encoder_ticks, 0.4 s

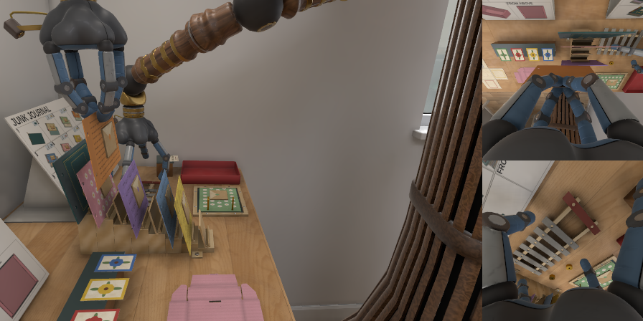R joints -42 73 112 60 94 63 -37, 781 -87 65, -1 -1 -100, -97 -25 1, 134, tips 0 -80 179, 144 0 159, 0 73 179, -145 0 158. L joints 45 105 -115 101 -73 66 19, 669 260 320, -10 -3 -99, 88 -47 -7, 2, tips 0 11 177, 10 1 178, 0 -10 178, -10 0 178. Torso joints 509. Base. Camera 317 799 434, 15 -94 -30, -98 -18 6
1571,2880,3318,2727,3121,2767,1631,134,0,-80,179,144,0,159,0,73,179,-145,0,158,2562,3237,743,3193,1213,2800,2268,2,0,11,177,10,1,178,0,-10,178,-10,0,178,509,0,0,2048

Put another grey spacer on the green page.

1574,2875,3321,2720,3128,2758,1632,132,0,-76,179,146,0,157,0,76,179,-146,0,158,2562,3237,743,3192,1213,2801,2268,0,0,-8,164,-16,-2,159,1,21,155,20,0,156,509,0,0,2048
